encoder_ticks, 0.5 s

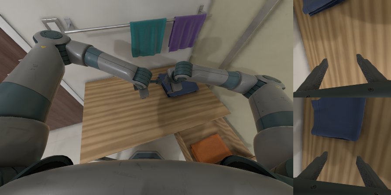R joints 69 40 -78 125 49 -90 -23, 592 -147 965, 45 6 -89, -86 -23 -45, 83. L joints 92 17 -108 123 58 -86 35, 549 33 963, 45 6 -89, -86 -23 -45, 83. Torso joints 768. Base. Head 0 54. Camera 129 -1 1483, 58 0 -82, 0 -100 0
2831,2501,1156,3474,2606,1021,1788,83,3098,2246,823,3447,2706,1066,2442,83,768,0,0,2048,2049,2668

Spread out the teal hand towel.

2817,2456,1151,3527,2375,928,1973,83,3158,2294,750,3467,2496,1110,2324,83,766,0,0,2048,2049,2667
